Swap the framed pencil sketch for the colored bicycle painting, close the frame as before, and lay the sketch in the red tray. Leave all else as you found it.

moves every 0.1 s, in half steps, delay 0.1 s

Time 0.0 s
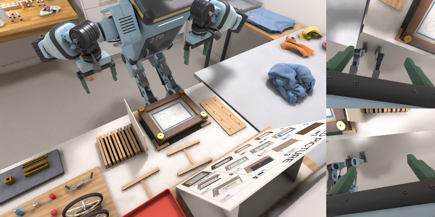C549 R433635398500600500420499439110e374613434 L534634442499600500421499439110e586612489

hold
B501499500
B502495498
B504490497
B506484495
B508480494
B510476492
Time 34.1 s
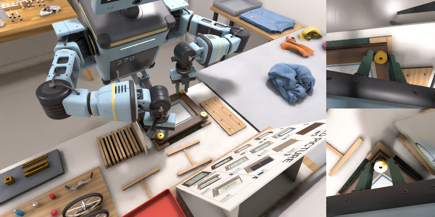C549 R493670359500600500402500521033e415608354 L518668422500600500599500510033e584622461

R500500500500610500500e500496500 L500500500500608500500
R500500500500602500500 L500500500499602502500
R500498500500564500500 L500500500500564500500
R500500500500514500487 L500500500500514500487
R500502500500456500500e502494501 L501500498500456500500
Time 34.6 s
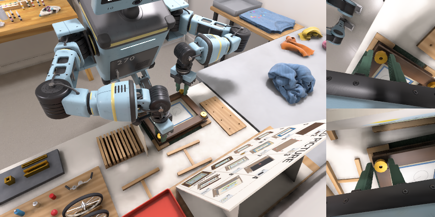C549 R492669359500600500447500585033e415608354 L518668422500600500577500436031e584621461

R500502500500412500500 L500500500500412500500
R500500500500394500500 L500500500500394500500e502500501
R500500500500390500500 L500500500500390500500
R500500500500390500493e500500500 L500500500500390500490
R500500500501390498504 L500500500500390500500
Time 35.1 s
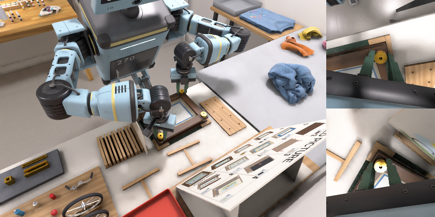C549 R493669359500600500400500504024e415608354 L518668422500600500596500527026e584621461

R500502500500390500500 L500500500501390498500e499498497
R500502500500390500500 L500500500501390498500
R500502500501390498500e500498500 L500500500498390499500
R498502499501390498500 L500500500499390497500
R498502499501392498500 L500500500501392498500
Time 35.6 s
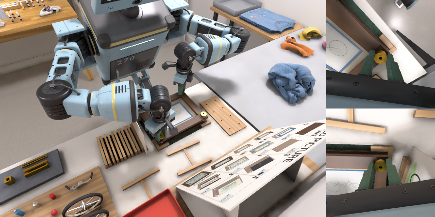C549 R493669359500600500438500421024e415608354 L518668422500600500535500594026e584622461

R498502499500392500500 L500500500500392500500
R498502499500390500500e500500500 L500500500500390500500e500498500
R498502499500390500500 L500500500500390500500
R498502499500390500500 L500500500500390500500
R498502499500390500500e500500500 L500500500500390500500
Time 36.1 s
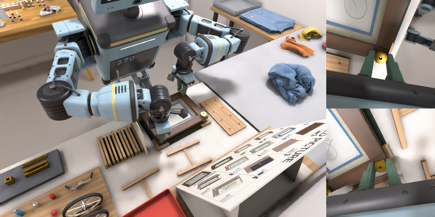C549 R493669359500600500537500407024e415609354 L518668422500600500436500577026e584623461

R498502499501390498500 L500500500500390500500
R498502499501392498500 L500500500500390500500e500500500
R498502499498392499500 L500500500501390498500
R499502497498390499500e500498500 L500500500500390500500
R499502497501390498500 L500500500500392500500
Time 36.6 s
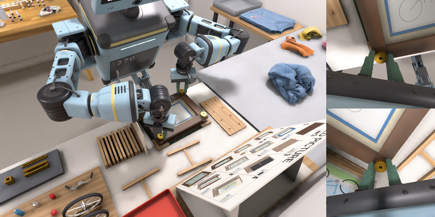C549 R493669359500600500599500486024e415611354 L518668422500600500401500483026e584624461

R499502497501390498500 L500500500501392498500
R499502497501390498500e498500499 L500500500501390498500e500502500
R499502497499392497500 L500500500501390498500
R501502498499392497500 L500500500501390498500
R501502498501398498500e500500500 L500502500501398498500
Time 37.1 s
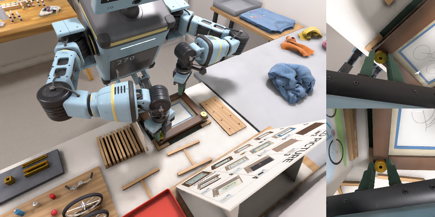C549 R492669359500600500562500578024e415610354 L518668422499600500465500406026e583625461

R501502498500436500500 L500502500501438498500
R500502500500478500500 L500502500500478500500
hold
hold
R501502498500548500515 L500502500500548500515e501492498
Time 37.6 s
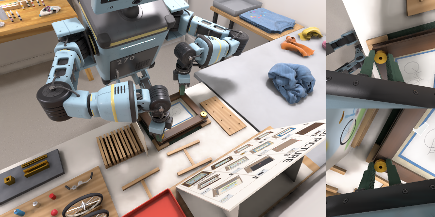C549 R492669359500600500527500596024e415610354 L518668422500600500504500400026e583626461

R501502498500594500509 L500502500500594500507
R501502498500610500500 L500502500500610500500
R500500500500610500500e500498500 L500498500500610500500
R499500502500610500500 L500498500500610500500
R500498500500610500500e500496500 L500500500502610501500
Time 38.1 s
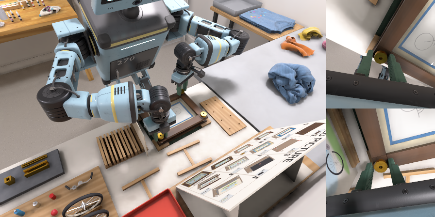C549 R492670359500600500595500531033e414611354 L518668422500600500419500442033e584625461

R500500500502610501500 L500500500502608501500
R500500500502608501500e502494501 L500500500500608500500e499488497
R500500500499608502500 L500500500500610500500
R500500500499610502500 L500500500500610500500
R500502500500610500500e500500500 L501500498500610500500
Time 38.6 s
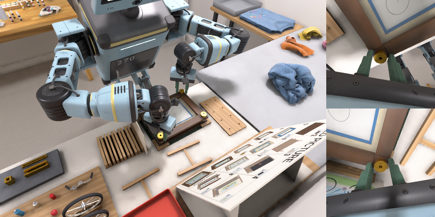C549 R492669359500600500574500433033e415610354 L518668422500600500409500541033e584623461

R500500500500610500500 L501500498500610500500
R500498500500610500500e500494500 L500500500500608500500
R500500500502608501500 L499500502500608500500
R500500500502608501500 L500500500500610500500e502492501
R500500500500610500500 L501500498500610500500
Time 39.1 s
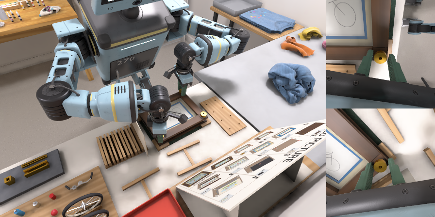C549 R492670359500600500490500401033e415609354 L518668422500600500479500598033e584623461

R500500500499610502500e502492501 L500500500500608500500
R500500500501610503500 L499500502502610501500
R500500500500610500500 L500500500502610501500
R500502500500608500500e500496500 L501502498500610500500
R500500500500608500500 L500500500500610500500
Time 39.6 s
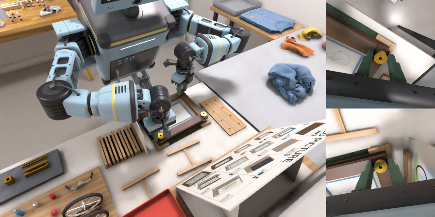C549 R492670359500600500405500469033e415608354 L518668422500600500581500558033e584622461

R500498500500610500500 L500500500500608500500e502492501
R500500500500610500500 L500500500499608502500
R500500500500610500500 L500500500500610500500
R500500500500610500500e500494500 L500500500502610501500
R500500500500602500500 L500500500502602501500
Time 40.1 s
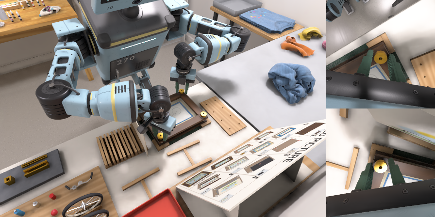C549 R492670359500600500419500559033e415608354 L518668422500600500595500469033e584621461

R502500501500562500500 L500500500500562500500
R500500500500514500487 L500498500500514500487
R500500500500456500500 L500500500500456500500e500494500
R500500500500412500500 L500500500498412499500
R500500500500394500500e500502500 L500500500498394499500
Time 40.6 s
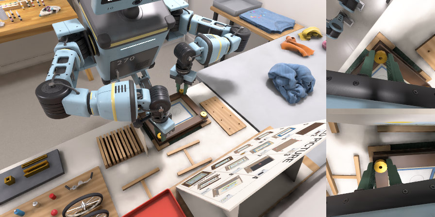C549 R493670359500600500428500569026e415607354 L518668422500600500590500456026e584621461

R500500500500390500500 L500500500500390500500
R500500500500390500492e500502500 L500500500500390500492
R500500500500390500500 L500500500500390500500
R500500500500390500500e497500501 L500500500500390500500e498498499
R500500500501390498500 L500500500498390499500
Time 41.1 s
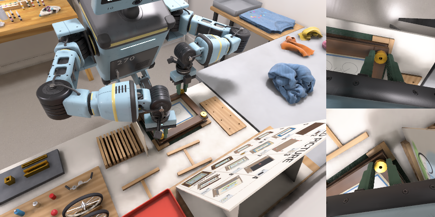C549 R493669359499600500404499473025e415609354 L518668422500600500583500555026e584622461

R500500500501390498500 L500500500498392499500
R498500499501392498500e500498500 L500502500500392500500
R498500499501392498500 L500502500500390500500
R498500499500390500500 L500502500500390500500
R498502499500390500500 L500502500500390500500e502502501
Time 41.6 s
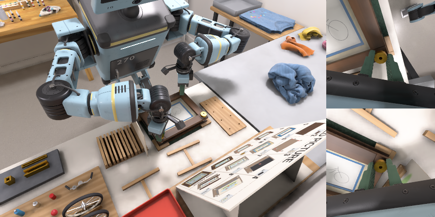C549 R493669359500600500475500403025e415609354 L518668422500600500494500600026e584622461

R498502499500390500500e500498500 L500502500500390500500
R498502499500390500500 L500502500500390500500
R498502499500392500500 L500502500500390500500
R498502499500392500500e498502499 L500502500500390500500e500502500
R498502499500390500500 L500502500500392500500
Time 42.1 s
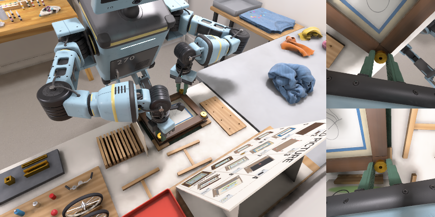C549 R493669359500600500578500438025e415610354 L518668422500600500406500535026e584623461

R498502499500390500500 L500502500500392500500
R498502499501390498500e500498500 L500502500501390498500
R500502500501390498500 L500502500501390498500
R500502500498390499500 L501502498500390500500e500498500
R500502500498390499500 L500502500500390500500
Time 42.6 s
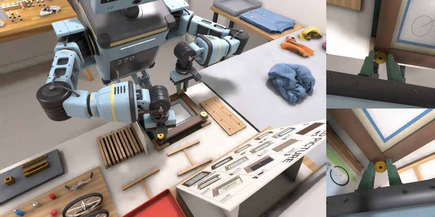C549 R492669359500600500596500527025e415610354 L518668422500600500417500445026e583624461

R500502500500392500500e500500500 L500502500500390500500
R500502500500392500500 L500502500500392500500
R500500500500398500500 L502500501500400500500
R500492500501436498500 L500492500500436500500
R500484500 L500484500
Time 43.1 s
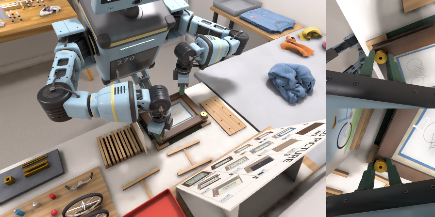C549 R492669359500600500529500596025e414611354 L518667422499600500502500400026e583625461

R500486500500498500500 L500486500
hold
hold
hold
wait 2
R505484482500542500500e502486501 L514486503500544500500
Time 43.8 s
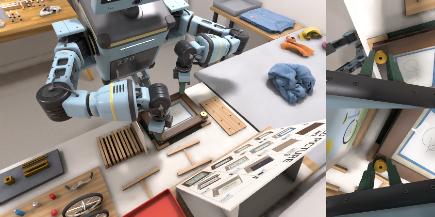C549 R492667359500600500528500596025e414610354 L518666422499600500503500400026e583624461

R509474464500584500500e508478502 L529474505500588500500
R512480454500592500500e512488502 L541480509500598500500
R513494448500588500500e517498503 L547494510500594500500
R514500443500588500500e519498504 L550500510500594500500
R514500443499586502500e522496506 L551500511500594500500
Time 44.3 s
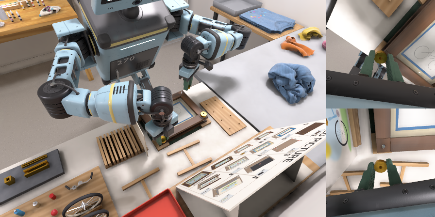C549 R495663349501600500581500559025e417608354 L526662424500600500438500421026e587622469

R514500443499586502500e527502506 L551504511500592500500
R514504446500586500500e527506506 L549508511501592498500
R513512448500588500500e526506508 L543516509501594498500
R510528458500592500500e524512507 L531532506500598500500
R508548470499596502500e519524506 L520548505500604500500
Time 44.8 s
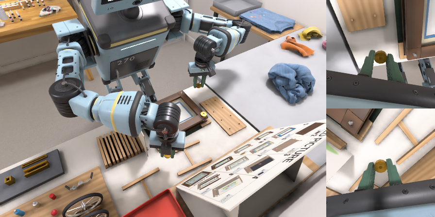C549 R499665334500600500598500479025e425608356 L540664427500600500400500499026e592622482

R503562483499600502500e514528503 L510556503500608500500
R500562496500590500500 L502556501500596500500
R500546500500554500500 L499542502500556500500
R500528500 L499526502500520500500
R500516500 L500516500
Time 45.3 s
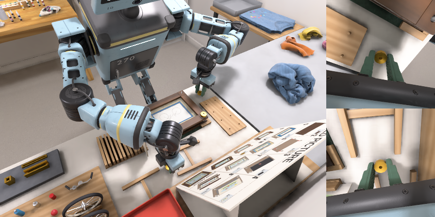C549 R500679330500600500554500416025e428615357 L542678427500600500432500573026e592627486

R500510500 L500510500
L498504499
R500504500
hold
hold
R500504500500500500515 L500504500500500500515
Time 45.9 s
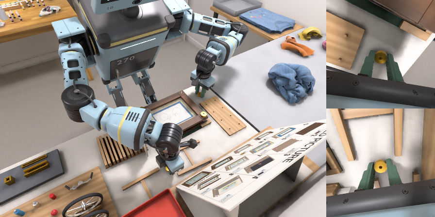C549 R500681330500600500553500415025e428617357 L542680428501600500434500575026e591628486

R500504500500500500510 L500504500500500500510
hold
hold
R499492502500508500500 L498494499499508502500
R499454502500540500500 L499468497499538502500
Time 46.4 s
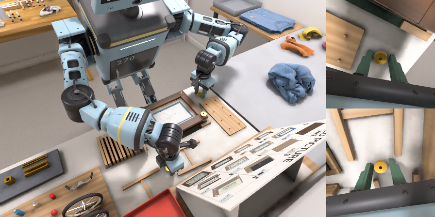C549 R500681330500600500552500415035e428616357 L542680428500600500434500575036e591628487

R498418503500570500500 L501444498500566500500
R490412522502582501500e480448495 L501434498500578500500
R482428545502584501500e463452493 L499436493502580501500
R472458565500582500500e450468490 L497448477503578499500e497470469
R466486577502580501500e446486490 L497460461500576500500
